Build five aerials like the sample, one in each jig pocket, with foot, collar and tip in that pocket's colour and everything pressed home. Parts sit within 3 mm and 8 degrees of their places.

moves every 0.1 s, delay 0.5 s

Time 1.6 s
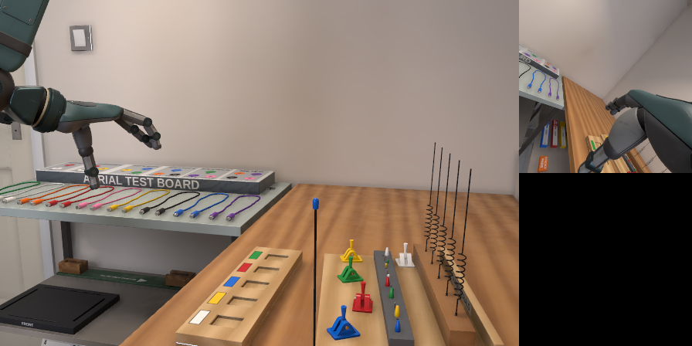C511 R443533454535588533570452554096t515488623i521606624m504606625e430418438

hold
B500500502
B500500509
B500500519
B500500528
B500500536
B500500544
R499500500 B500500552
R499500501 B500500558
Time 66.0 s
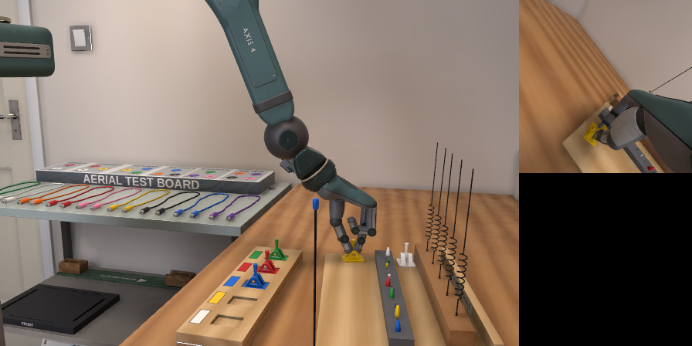C511 R541575467505600498600495507000t515537624i516554626m507543568e470446460

R500494500
R501491500
R500490500
R500490500
R500493501
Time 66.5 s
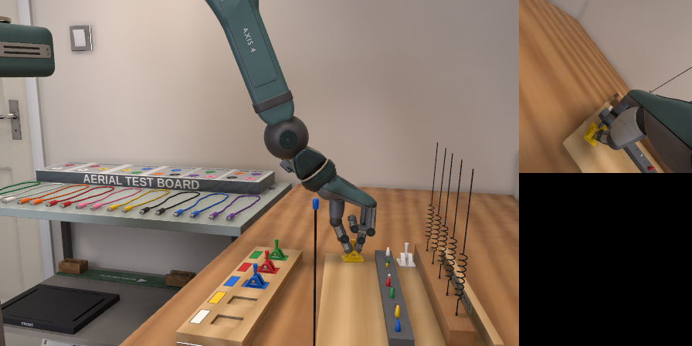C511 R541575467505600498600495507000t515537624i516554626m507544567e470445460

R500497501
R500499500
hold
hold
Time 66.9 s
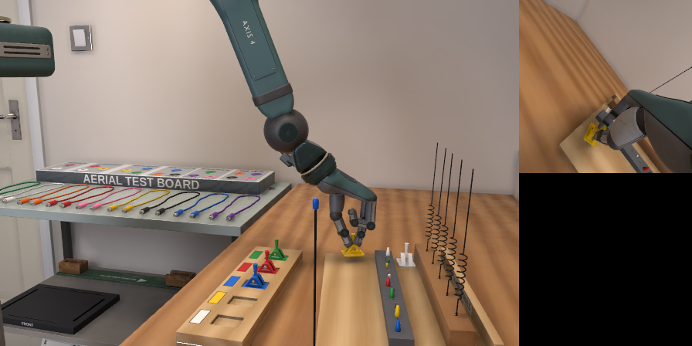C511 R541571467505600498600495507000t515537624i516554626m507544567e470441460

R493495493500502500500
R484491485500503500500
R476489476500504500500
R470489469500506500500
R466491465500507500500
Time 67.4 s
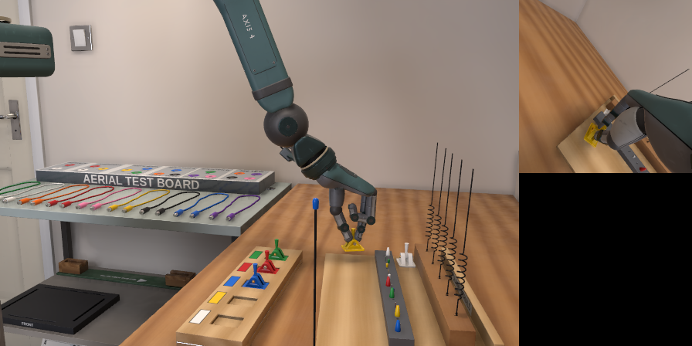C511 R541570467505600498600495507000t515537624i516554626m507544567e469440460

R465493464500507500500
R464495463499508500500t502506499
R464497463499508500500
R465498463499508500500
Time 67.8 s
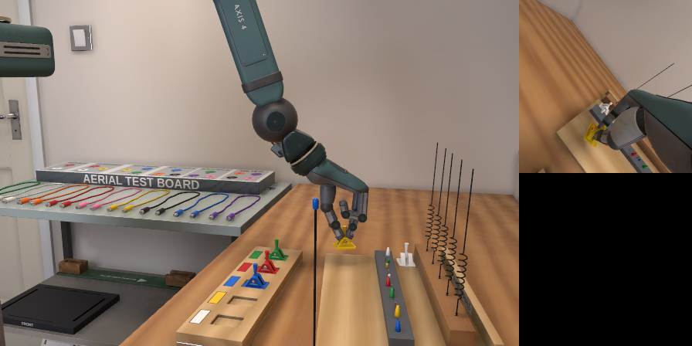C511 R533566459505600498600495502000t515537624i516554626m507544567e468432455

R465498462500509500500
R464498462500510500500
R464499463499510500500
R467504466499509500500
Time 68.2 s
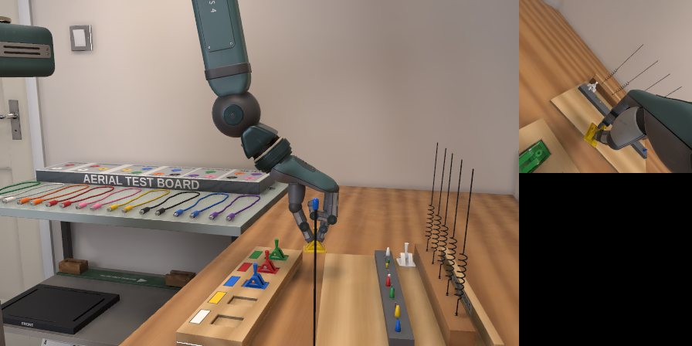C511 R518563444506600498599494490000t515537624i516554626m507544567e465426446

R473511471499508500500
R484518482500505500500
R494520492
R499513497
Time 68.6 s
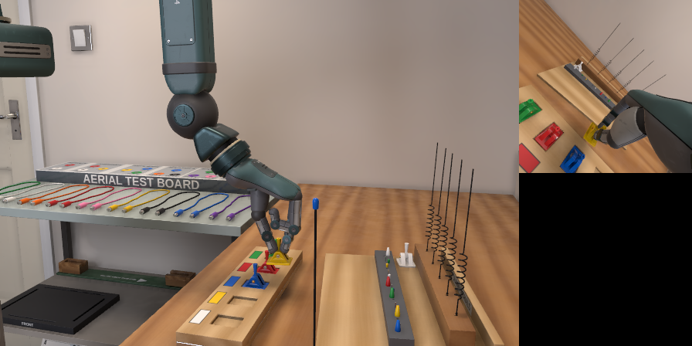C511 R503562428506600496597493476000t516537625i516554626m507544567e462424434

R499504499500500500500
hold
hold
R501504501499497503500
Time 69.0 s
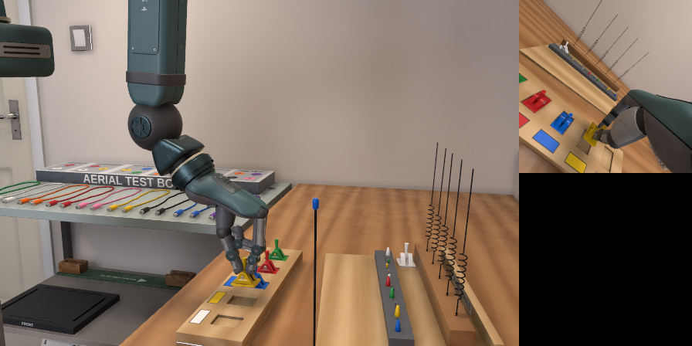C511 R493569419506600495594493467000t516537625i516554626m507544567e462430427

R501507501497494505500
R501507500
R500506500
R500504500500500500500
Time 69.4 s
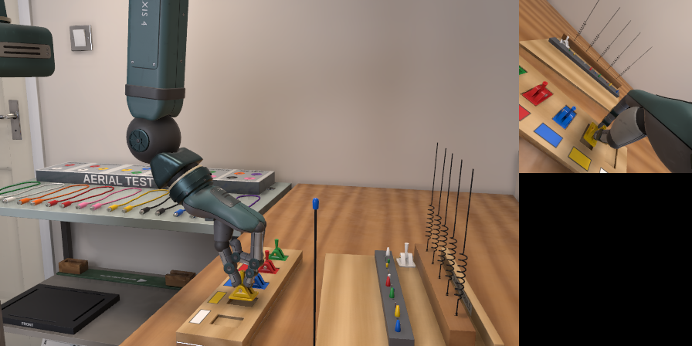C511 R493570418506600495594493467000t516537625i516554626m507544567e462431427

hold
hold
Rt500504499i500498499
Rt500501500i500501500
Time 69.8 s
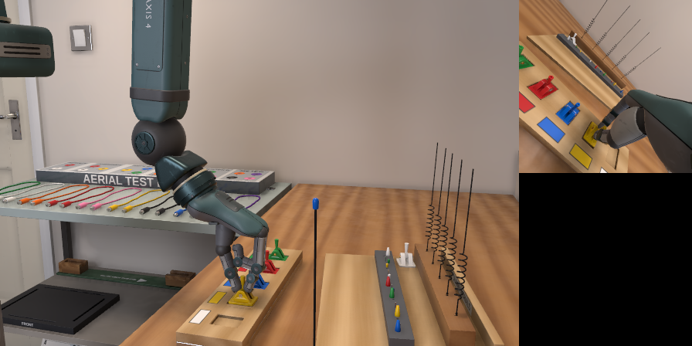C511 R493572418502600493596496472000t516536625i516553626m507544567e463433427

Rt500498500i500502500
Rt500496500i499504500
Rt500494499i499509500m500500502
Ri499510500
Rm500500502
Rt500501500i500502500m500500502
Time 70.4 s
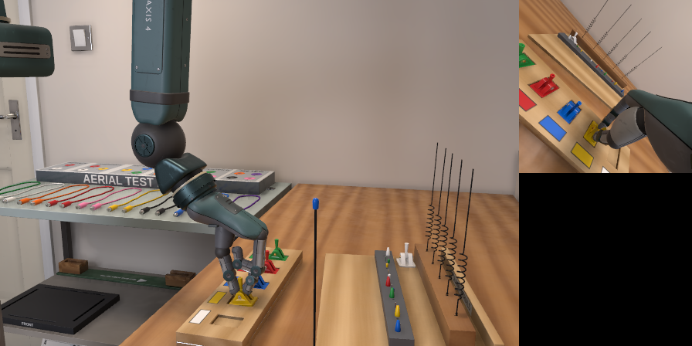C511 R493573418502600493596496472000t515535625i516553625m507544567e463433427

Rt500502500m500500502
Ri500499500m500500502
R500495500m499500502
R500486500t500501500m499500502
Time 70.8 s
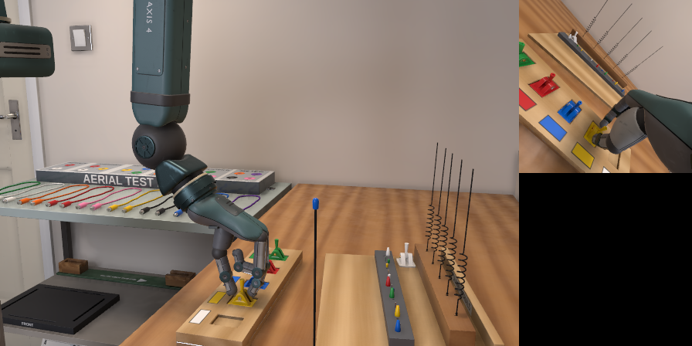C511 R493573418502600493596496472009t515529624i516562625m507544569e463433427

R503480502499498500500m500500502
R508480507498495500500m500500502
R519486513495489499500
R532494522491483498500m500500502
R540499527489479498500
